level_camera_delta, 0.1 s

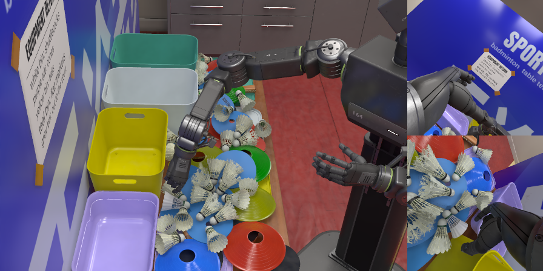R -50 1217 1279, -30 85 44, -8 43 -90, 37, tips 13 6 104, 13 73 105, 5 37 62, -8 34 56, -18 33 50. L 326 877 1030, -67 -7 74, 71 24 66, 81, tips 13 10 103, 18 -89 104, 3 -89 105, -11 -90 102, -24 -88 86. Camera 1367, 2 63 78, 100 -3 0

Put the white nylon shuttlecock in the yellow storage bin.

R499517497500501501504t500497500i500502500m500500501r500500500l500499500 L500500500500500500500
